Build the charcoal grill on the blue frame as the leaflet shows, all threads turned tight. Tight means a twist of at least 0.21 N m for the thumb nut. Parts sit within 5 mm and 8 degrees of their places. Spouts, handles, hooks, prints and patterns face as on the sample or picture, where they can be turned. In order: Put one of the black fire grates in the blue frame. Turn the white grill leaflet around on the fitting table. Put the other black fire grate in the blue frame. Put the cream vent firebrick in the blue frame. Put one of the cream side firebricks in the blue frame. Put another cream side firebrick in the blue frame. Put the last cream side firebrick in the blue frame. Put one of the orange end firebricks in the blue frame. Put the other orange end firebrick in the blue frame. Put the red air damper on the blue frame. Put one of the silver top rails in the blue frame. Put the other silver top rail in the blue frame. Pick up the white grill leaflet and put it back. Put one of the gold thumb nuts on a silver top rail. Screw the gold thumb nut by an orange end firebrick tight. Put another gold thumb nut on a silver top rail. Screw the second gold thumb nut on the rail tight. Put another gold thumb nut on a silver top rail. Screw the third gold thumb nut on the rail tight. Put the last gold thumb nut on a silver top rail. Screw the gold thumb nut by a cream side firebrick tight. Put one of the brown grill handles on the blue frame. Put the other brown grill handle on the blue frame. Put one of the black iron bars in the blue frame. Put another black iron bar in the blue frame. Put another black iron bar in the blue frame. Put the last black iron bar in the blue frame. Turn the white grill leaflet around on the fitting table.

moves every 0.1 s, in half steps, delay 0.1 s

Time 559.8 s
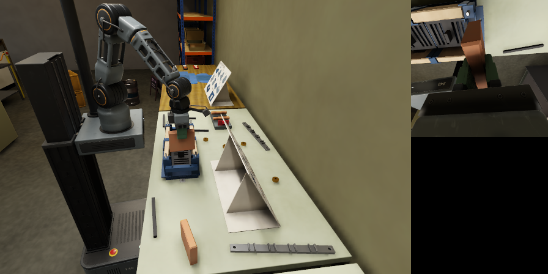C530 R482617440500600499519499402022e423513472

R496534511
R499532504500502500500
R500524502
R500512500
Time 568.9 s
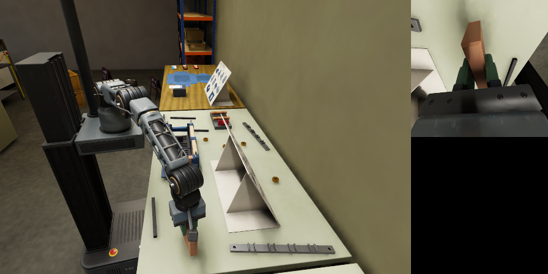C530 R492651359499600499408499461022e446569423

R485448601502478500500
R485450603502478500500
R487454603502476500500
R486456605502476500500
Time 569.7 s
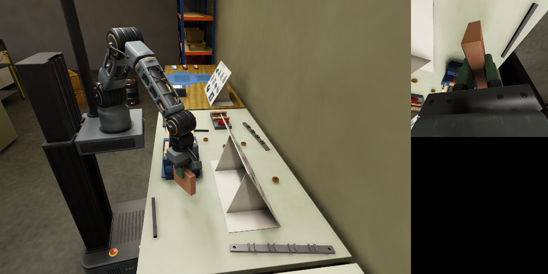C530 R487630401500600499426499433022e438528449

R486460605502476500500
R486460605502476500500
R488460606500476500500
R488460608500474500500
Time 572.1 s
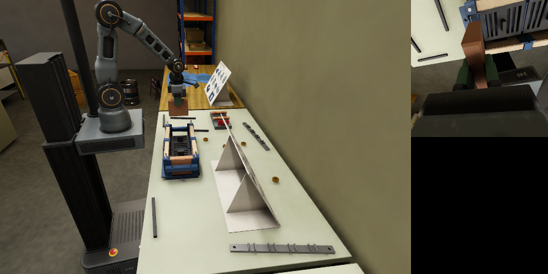C530 R472614519501600499510499401022e414510492

R499532504
R500524502500498500500
hold
R500502500
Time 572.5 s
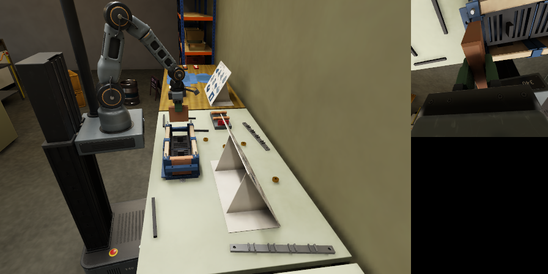C530 R472624521501600500512500401022e420512495

hold
hold
R502508500500502502500
R502516500
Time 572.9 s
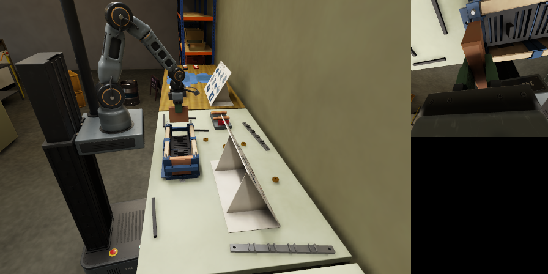C530 R472625521501600500512500401022e420512495

R502518500
R502516500
R500516498
R500518498
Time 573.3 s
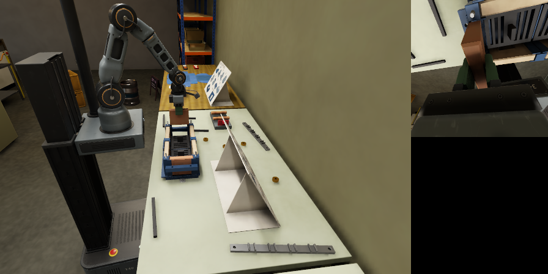C530 R473629522500600500511500401022e423513497

R500528500500500502500
R500540500
R500550500500500500500
R498556500
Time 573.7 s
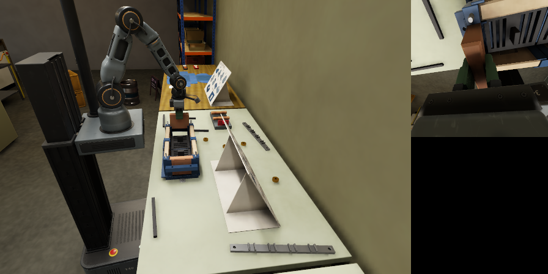C530 R473636521499600500511500401022e428515499

R500558500
R500554500
R500542500
R500530500
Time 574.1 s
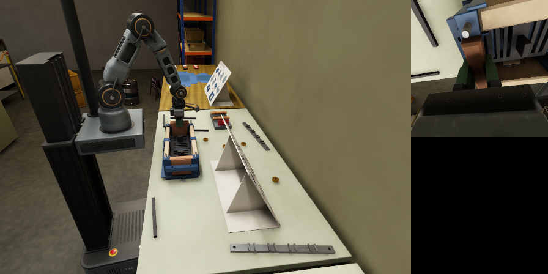C530 R472648521499600500511500401022e438521504

R500520500
R500514500
hold
hold
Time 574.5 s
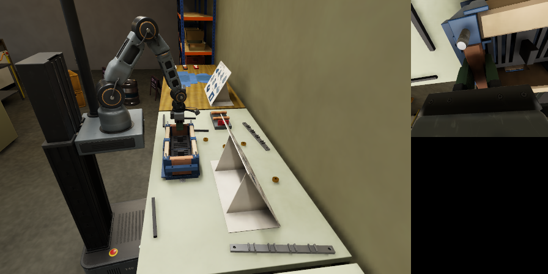C530 R472652521500600500511500401022e442524506

hold
R500500500500500500500
hold
hold
hold
R500500500500500500512
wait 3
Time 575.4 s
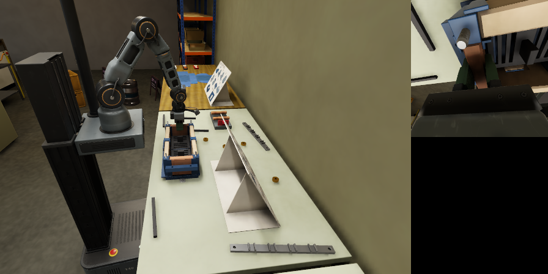C530 R472652522500600500512500401022e442524506

hold
hold
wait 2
R500486500
R502470500500500502504
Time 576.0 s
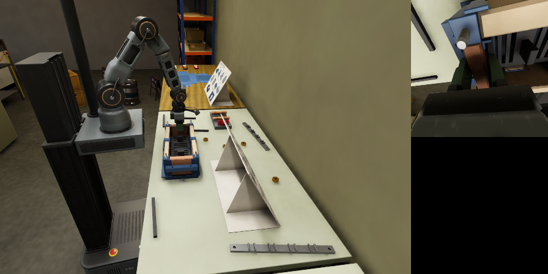C530 R472652522500600500512500401034e442524506

R502450500
R507440503500496500500
R521442510500486500500
R534452517500476500500
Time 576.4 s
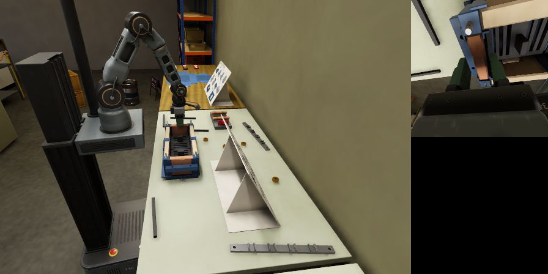C530 R473643522500600500512500401038e435519503

R545468523502470500500
R552480526502466500500
R556492529502462500500
R556500529500462500500
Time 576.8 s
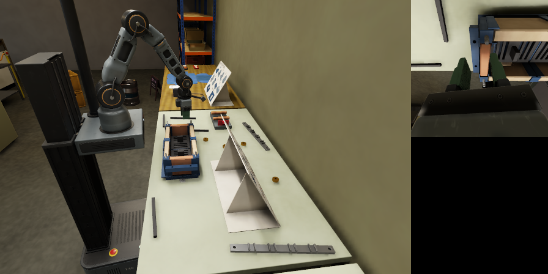C530 R482635526500600500533501405038e434518502

R556506529500462500500
R556508529502462498500
R556512529502462498500
R554514528502464498500
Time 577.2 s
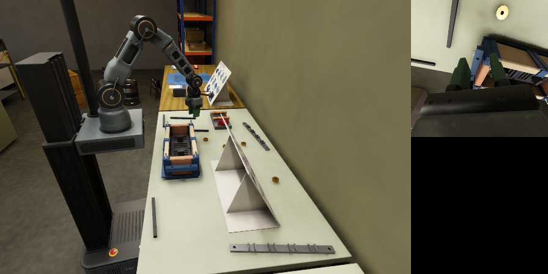C530 R494636532499600501558501419038e441524506

R556516529502462498500
R556516529502462498500
R556518529502462498500
R556520529502462498500
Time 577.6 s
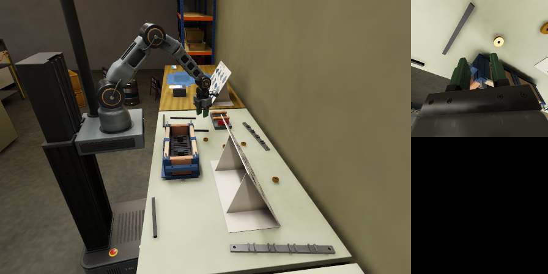C530 R504639538499600502576502435038e449531509

R556520529500462498500
R554520528500464498500
R554520528502464498500
R556522529502462498500
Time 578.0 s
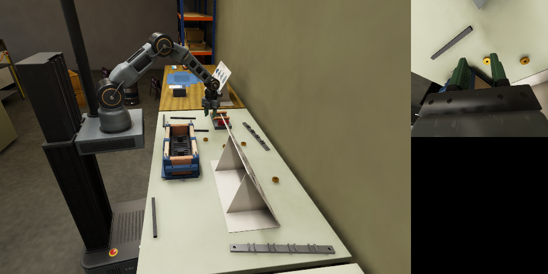C530 R517644545499600502592502462038e457541513

R556524529502462498500
R554524528502462498500
R552524526502466498500
R547526523502470498500
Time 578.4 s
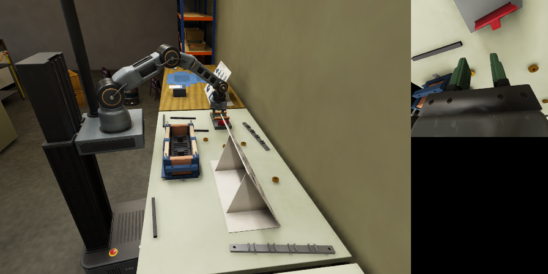C530 R529649551498600503599502489038e464554517

R535524519502476498500
R526520515500482498500
R517516509500488498500
R511516506500492498500
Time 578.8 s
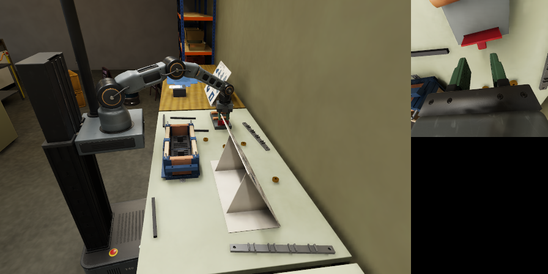C530 R537654555498600504600501508038e468568519

R506510501
R502504500
hold
hold
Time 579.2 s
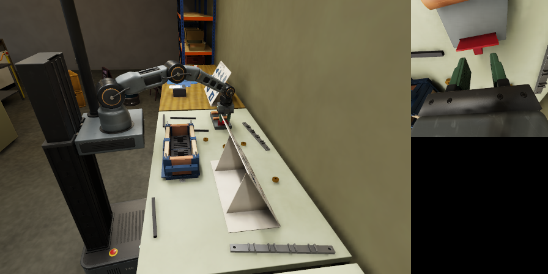C530 R538656555499600504599501512038e469571519

R500510500502500498500
R500520500
R498532500
R500536502
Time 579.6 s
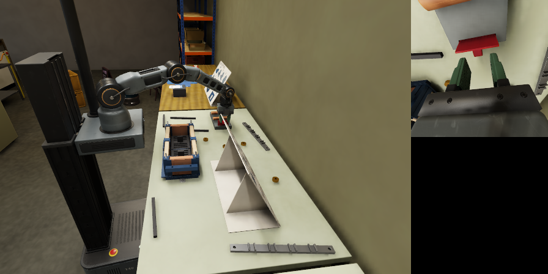C530 R538657555500600505599500512038e469572519

R499534504
R500524502
R500512500
hold
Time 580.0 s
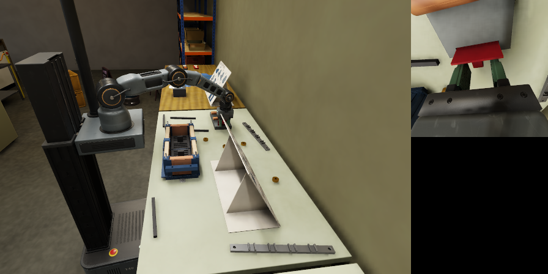C530 R538665556499600505599500512038e470577520

R500500500
R500500500500500500462
hold
hold
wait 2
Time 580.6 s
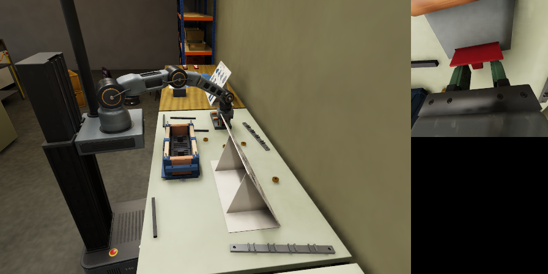C530 R538665556500600505599500512034e470577520

hold
hold
hold
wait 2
R498486500
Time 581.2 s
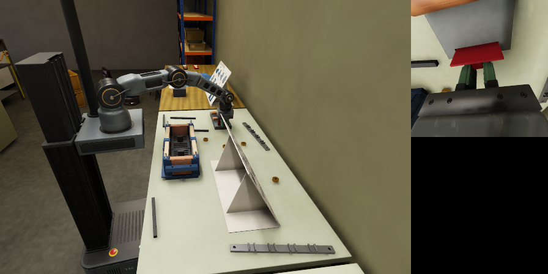C530 R538665556500600505599500511016e470577520

R498470498
R499448494500504500500
R498440487500508500500
R496446477500516502500
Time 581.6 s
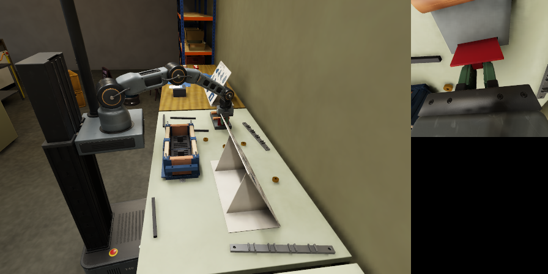C530 R538660555500600505599500511016e469572519

R490462466500526502500
R488478457500534502500
R486484455498536502500
R488486457498532502500
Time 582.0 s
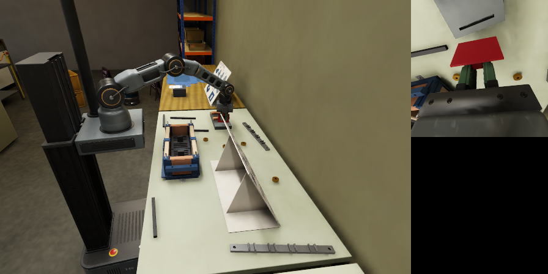C530 R536651549500600505600500493016e467561515

R491488464500528502500
R493492470500522502500
R495496481500516502500
R498496491
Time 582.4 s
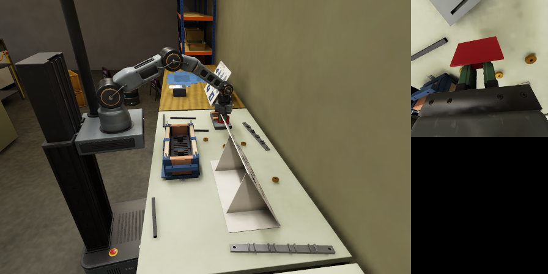C530 R534649541500600504596502472016e466555512

hold
hold
hold
R500500500 B497500501
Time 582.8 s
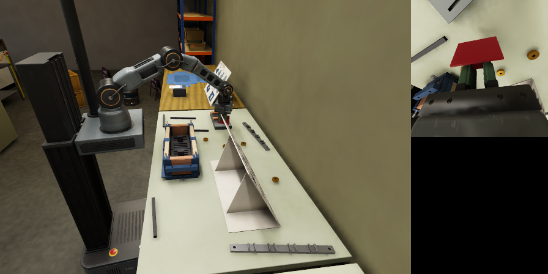C530 R534648540499600504595502469016e466554511

B488500504
B476500508
R496496499500500498500 B463500513
B453499517
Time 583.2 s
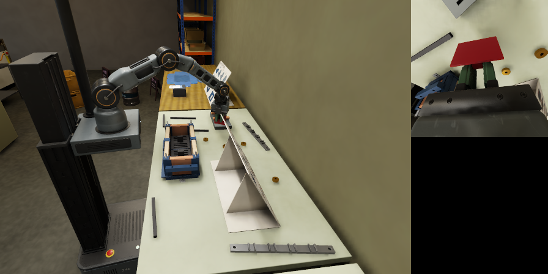C530 R526649540499600504595502470016e461554511

B445499520
B439499521
R498498500 B435499520
B435499521
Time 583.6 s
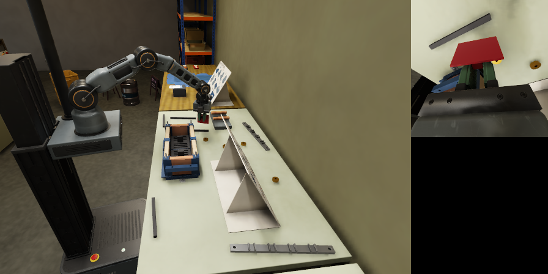C530 R499649542499600504597501476016e438554509

B438499521
B443499519
R502500499 B450499517
B460499513
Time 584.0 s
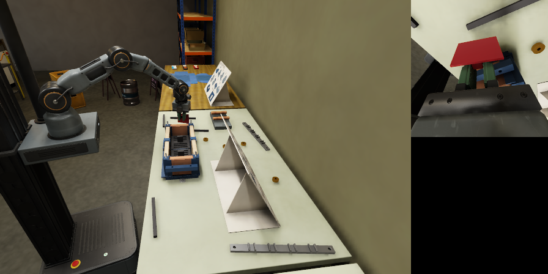C530 R471648542499600504598501482016e410554505

B472499509
B485500503
hold
hold
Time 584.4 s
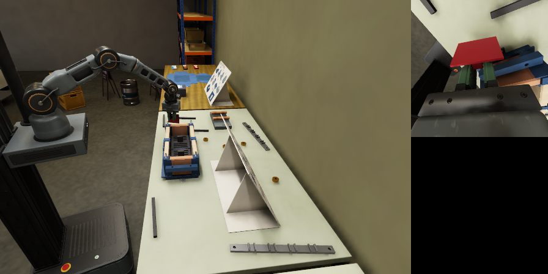C530 R459648541499600504599501484016e397554503

hold
hold
hold
hold
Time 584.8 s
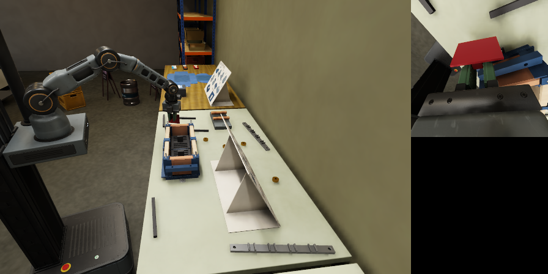C530 R460649541499600504599501484016e397554502

R499484497
R496466494500502500500
R489448488500508500500
R480440478500512500500
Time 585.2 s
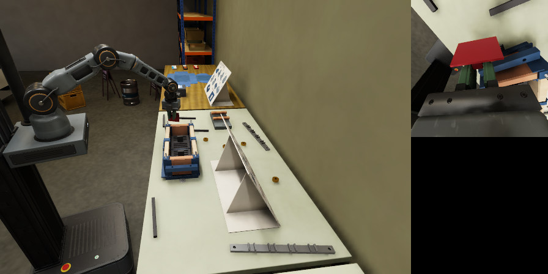C530 R459644540499600504598501483016e396551502

R467440463499520502500
R455446448499528502500
R447458441497534501500
R444470438497536501500
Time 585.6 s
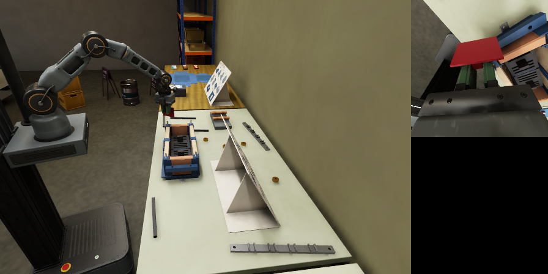C530 R452632532500600504594502466016e389538496

R445482438497538501500
R453488441499538502500
R459494447499538502500
R467498450497538501500
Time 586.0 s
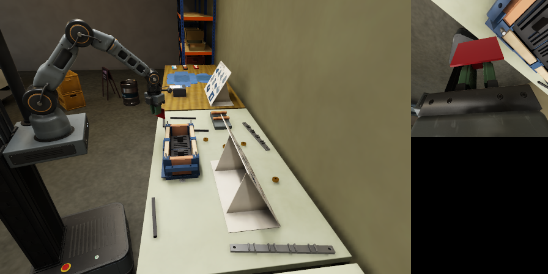C530 R441628519500600503581502442016e381527489

R476502455497538501500
R484504460497540501500
R493508466499540502500
R501512468499538502500
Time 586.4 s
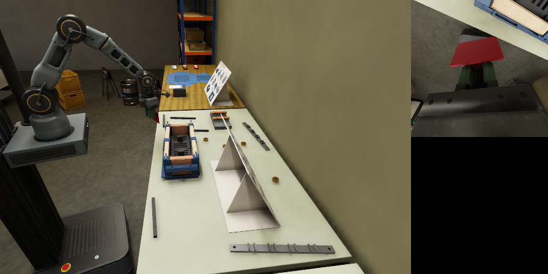C530 R436629510500600501561501421016e377522484

R511516470498538499500
R516522472498538499500
R524530475498538499500
R528540474498536499500
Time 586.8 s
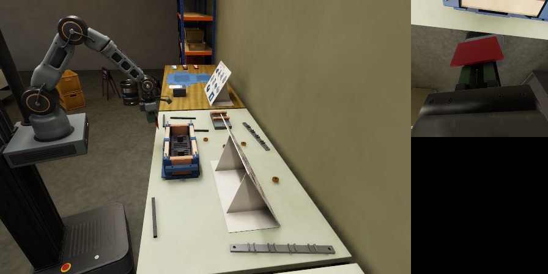C530 R438633503500600501536501407016e379524482

R530552477498532499500
R526560482500528500500
R519556490500518500500
R508544494500508500500
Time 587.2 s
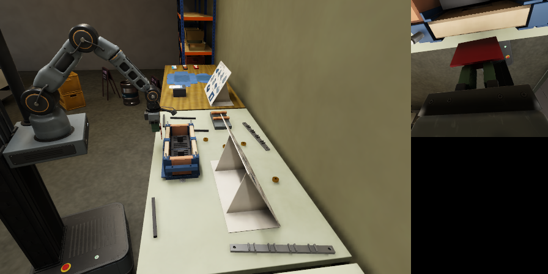C530 R444645499499600500514500401016e388530482

R503530497
R501522498501502498500
R500512500
hold
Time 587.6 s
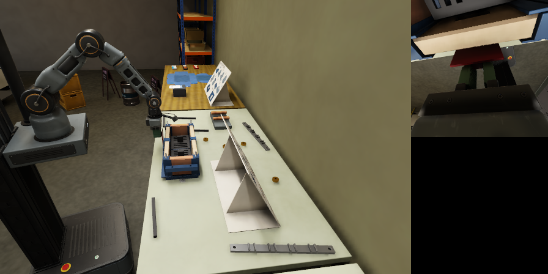C530 R445651498500600500512500401016e392535483

hold
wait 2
R504502499499500502500
R508504501
R508506501497500501500
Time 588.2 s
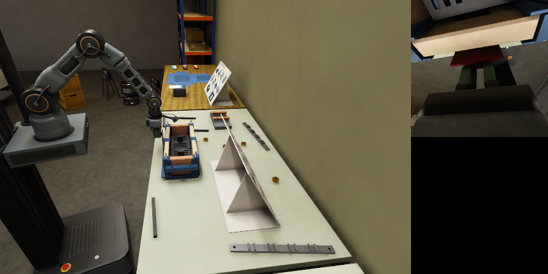C530 R445652498499600500512500401016e393536483

R506508500
R504510499
R503510499
R502510501
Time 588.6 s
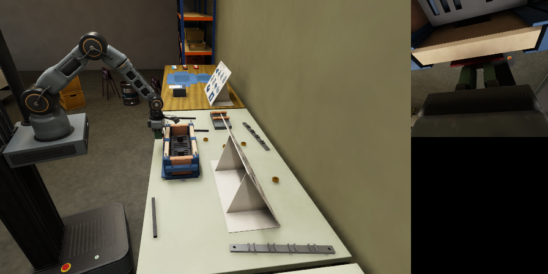C530 R446654498499600499512499401016e394538484

R500510500
R500510500
R500512500
R500512500
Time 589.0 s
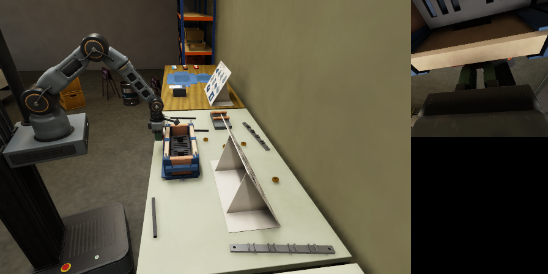C530 R446656498499600499512499401016e395539484

R500510500
R500510500
R500510500
hold
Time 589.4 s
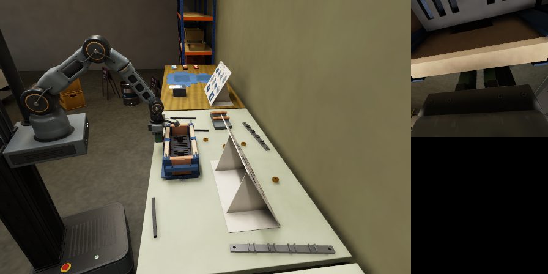C530 R446659498499600499512499401016e397541484

R500502500
hold
hold
R500502500499500502512
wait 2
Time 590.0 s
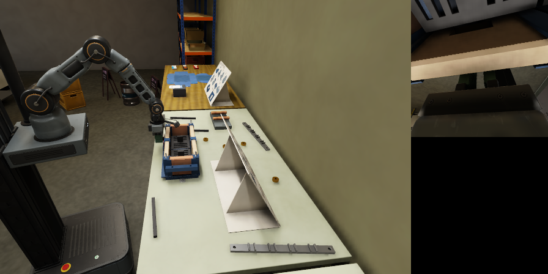C530 R446659498499600499512499401016e397541484

hold
hold
hold
hold
